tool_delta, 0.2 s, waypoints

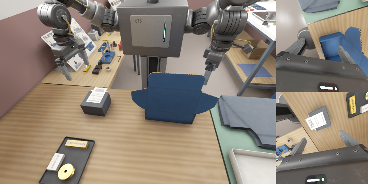R -278 319 487, 0 100 0, -34 0 -94, 110. L 290 365 469, 0 100 0, -61 0 -80, 110. Base. Camera 578, -4 69 72, 100 5 0

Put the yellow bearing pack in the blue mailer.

R499499500500500500500 L499500499501500499500 B534503603
